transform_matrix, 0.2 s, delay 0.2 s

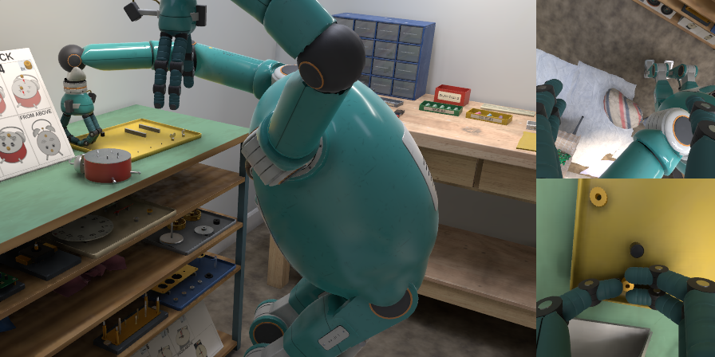R 661 -233 7, -4 1 -100, -99 15 4, 2, tips 0 -11 129, 12 8 130, -12 7 130. L 249 362 327, 0 0 -100, 0 -100 0, 126, tips 0 75 145, 12 -74 147, -12 -74 147. Base. Camera 14 1334 559, 8 -93 -36, -99 -11 6
right matrix: -0.149 -0.988 -0.043 0.661 -0.989 0.149 0.006 -0.233 0.000 0.043 -0.999 0.007; gripper: 0.002; thumb: 0.000 -0.011 0.129; index: 0.012 0.008 0.130; middle: -0.012 0.007 0.130
left matrix: 1.000 0.000 0.000 0.249 0.000 -1.000 0.000 0.362 0.000 0.000 -1.000 0.327; gripper: 0.126; thumb: 0.000 0.075 0.145; index: 0.012 -0.074 0.147; middle: -0.012 -0.074 0.147
base: 0.000 0.000 0.000

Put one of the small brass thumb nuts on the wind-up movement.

right matrix: -0.237 -0.971 -0.036 0.647 -0.972 0.236 0.011 -0.217 -0.002 0.038 -0.999 0.073; gripper: 0.000; thumb: 0.000 -0.009 0.128; index: 0.012 0.005 0.130; middle: -0.012 0.005 0.129
left matrix: 1.000 -0.001 0.000 0.248 -0.001 -1.000 0.000 0.362 0.000 0.000 -1.000 0.328
